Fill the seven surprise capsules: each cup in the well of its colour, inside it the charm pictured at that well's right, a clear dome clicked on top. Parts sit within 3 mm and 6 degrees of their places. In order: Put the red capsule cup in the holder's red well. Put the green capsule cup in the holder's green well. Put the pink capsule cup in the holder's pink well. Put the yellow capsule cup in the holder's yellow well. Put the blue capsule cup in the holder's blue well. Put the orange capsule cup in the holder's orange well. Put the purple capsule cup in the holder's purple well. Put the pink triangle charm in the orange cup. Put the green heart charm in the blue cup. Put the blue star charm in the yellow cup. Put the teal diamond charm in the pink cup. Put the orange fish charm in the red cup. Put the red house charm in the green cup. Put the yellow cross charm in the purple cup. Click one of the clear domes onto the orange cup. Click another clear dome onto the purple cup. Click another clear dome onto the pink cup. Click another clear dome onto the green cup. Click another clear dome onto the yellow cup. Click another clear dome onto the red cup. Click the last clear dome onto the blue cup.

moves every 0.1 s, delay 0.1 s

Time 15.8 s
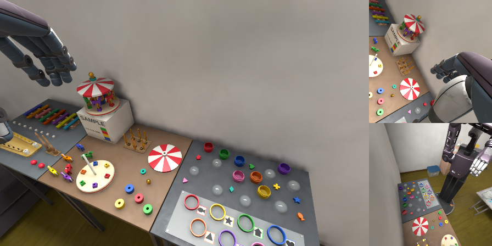C542 R457526289500600500483500599081t513490603i518589604m503590605r489590602l476588586e530480259 E491542

B509497522
hold
hold
hold
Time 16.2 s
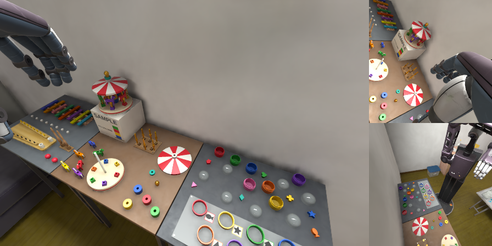C542 R457526289500600500483500599081t513490603i518589604m503590605r489590602l476588586e529479260 E491542

hold
hold
hold
E492509
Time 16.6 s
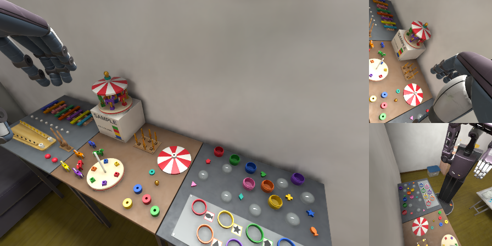C542 R457526289500600500483500599081t513490603i518589604m503590605r489590602l476588586e529480261 E491542

E475529
E459548
E456551
E468536
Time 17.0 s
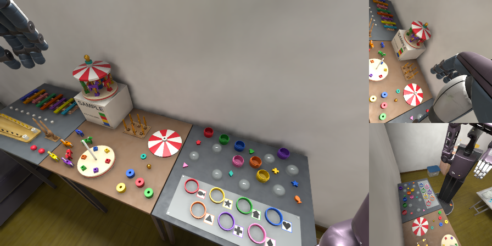C549 R451524286500600500473500596081t513490603i518589604m503590605r489590602l476588586e526477266 E485549

hold
hold
hold
hold
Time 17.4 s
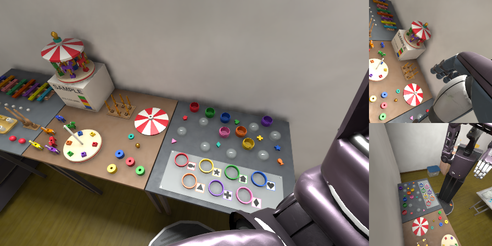C554 R446522283500600500465500594081t513490603i518589604m503590605r489590602l476588586e523475269 E480554

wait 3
R499501499499500500500
R498502499497500501500
R496504499493500503500
R495506499490500505500
R494507499486500506500
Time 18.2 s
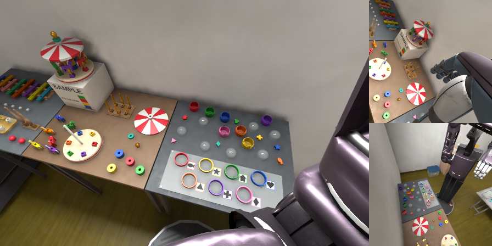C554 R446523282498600496465503594081t513490603i518589604m503590605r489590602l476588586e523476271 E480554

R493508499483500508500e504510529
R491508499479501509500e505513535
R490509499476501510500e506517539
R490507500473503511500e507520541
